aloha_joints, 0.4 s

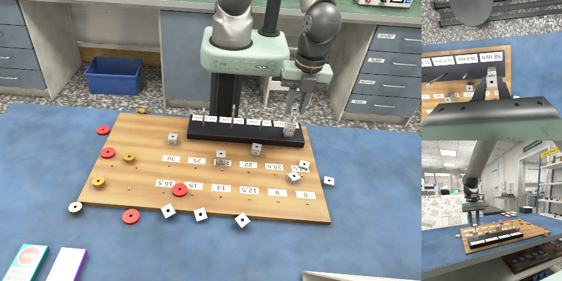R joints -21 28 0 106 -1 48 21, 501 170 123, -3 -3 -100, 0 100 -3, 24. Torso joints 504. Base. Camera 1186 -27 579, -76 -2 -65, -6 100 5
[-0.358, 0.497, 0.001, 1.846, -0.020, 0.834, 0.375, 0.22, 0.504, 0.000, 0.000, 0.000]

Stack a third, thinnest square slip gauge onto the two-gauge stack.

[-0.358, 0.518, 0.001, 1.877, -0.020, 0.759, 0.376, 0.00, 0.504, 0.000, 0.000, 0.000]
